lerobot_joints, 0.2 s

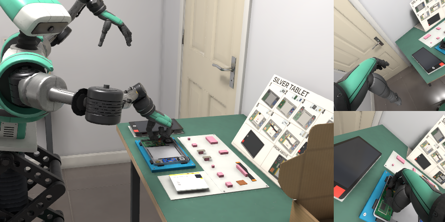R joints 103 54 -104 122 50 -66 78, 503 -129 868, -1 4 -100, 100 2 -1, 0, tips 18 35 106, 19 56 107, 7 44 65, -10 42 58, -21 41 52. L joints 116 65 -59 126 -90 105 -122, 400 208 1166, 0 0 -100, -100 0 0, 96, tips 15 12 123, 21 -106 124, 4 -106 125, -13 -107 122, -28 -104 102. Torso joints 208. Base. Camera 83 -1512 1494, 29 90 -33, 96 -29 3
{"right_j1.pos": 102.7, "right_j2.pos": 54.3, "right_j3.pos": -103.9, "right_j4.pos": 121.8, "right_j5.pos": 50.1, "right_j6.pos": -65.6, "right_j7.pos": 78.3, "right_grip.pos": 0, "right_thumb_x.pos": 17.5, "right_thumb_y.pos": 34.8, "right_thumb_z.pos": 106.2, "right_index_x.pos": 18.7, "right_index_y.pos": 56.0, "right_index_z.pos": 107.1, "right_middle_x.pos": 6.7, "right_middle_y.pos": 44.2, "right_middle_z.pos": 64.5, "right_ring_x.pos": -9.8, "right_ring_y.pos": 41.7, "right_ring_z.pos": 57.8, "right_little_x.pos": -21.4, "right_little_y.pos": 41.3, "right_little_z.pos": 52.1, "left_j1.pos": 115.7, "left_j2.pos": 65.4, "left_j3.pos": -58.5, "left_j4.pos": 125.8, "left_j5.pos": -89.8, "left_j6.pos": 105.0, "left_j7.pos": -121.9, "left_grip.pos": 100, "left_thumb_x.pos": 15.1, "left_thumb_y.pos": 12.0, "left_thumb_z.pos": 123.1, "left_index_x.pos": 21.1, "left_index_y.pos": -105.7, "left_index_z.pos": 124.2, "left_middle_x.pos": 4.0, "left_middle_y.pos": -106.2, "left_middle_z.pos": 125.3, "left_ring_x.pos": -12.6, "left_ring_y.pos": -106.9, "left_ring_z.pos": 121.5, "left_little_x.pos": -28.2, "left_little_y.pos": -104.4, "left_little_z.pos": 102.2, "t1.pos": 208.2, "forward.pos": 0.0, "left.pos": 0.0, "turn_left.pos": 0.0}

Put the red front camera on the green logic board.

{"right_j1.pos": 102.1, "right_j2.pos": 54.4, "right_j3.pos": -104.0, "right_j4.pos": 121.5, "right_j5.pos": 49.8, "right_j6.pos": -64.9, "right_j7.pos": 78.3, "right_grip.pos": 0, "right_thumb_x.pos": 17.7, "right_thumb_y.pos": 38.0, "right_thumb_z.pos": 104.4, "right_index_x.pos": 18.9, "right_index_y.pos": 54.7, "right_index_z.pos": 106.1, "right_middle_x.pos": 6.7, "right_middle_y.pos": 43.7, "right_middle_z.pos": 64.9, "right_ring_x.pos": -9.8, "right_ring_y.pos": 41.6, "right_ring_z.pos": 57.8, "right_little_x.pos": -20.6, "right_little_y.pos": 40.6, "right_little_z.pos": 52.7, "left_j1.pos": 115.7, "left_j2.pos": 65.4, "left_j3.pos": -58.5, "left_j4.pos": 125.8, "left_j5.pos": -89.8, "left_j6.pos": 104.9, "left_j7.pos": -121.9, "left_grip.pos": 100, "left_thumb_x.pos": 15.0, "left_thumb_y.pos": 12.0, "left_thumb_z.pos": 123.1, "left_index_x.pos": 21.1, "left_index_y.pos": -105.6, "left_index_z.pos": 124.2, "left_middle_x.pos": 3.9, "left_middle_y.pos": -106.2, "left_middle_z.pos": 125.3, "left_ring_x.pos": -12.6, "left_ring_y.pos": -106.9, "left_ring_z.pos": 121.5, "left_little_x.pos": -28.2, "left_little_y.pos": -104.4, "left_little_z.pos": 102.2, "t1.pos": 208.2, "forward.pos": 0.2, "left.pos": 0.0, "turn_left.pos": 0.0}
